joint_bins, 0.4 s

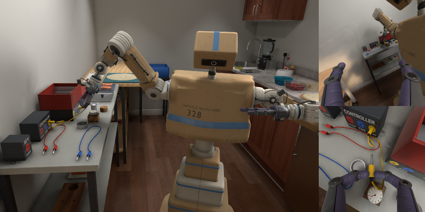R joints 155 24 67 121 66 12 -118, 135 -665 93, 37 -35 -86, -71 -70 -2, 8, tips 0 -13 130, 0 11 131. L joints 15 66 19 143 -37 37 172, 258 151 215, 7 -99 -7, -96 -5 -27, 126, tips 0 75 146, 0 -74 147. Torso joints 378. Base. Camera 1151 4 525, -92 -22 -34, -24 97 3

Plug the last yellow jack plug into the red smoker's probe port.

112 130 129 136 110 109 171 0 128 128 128 128 128 128 128 128 128 128 128 128 128 255 128 128 128 128 128 128 128 128 128 128
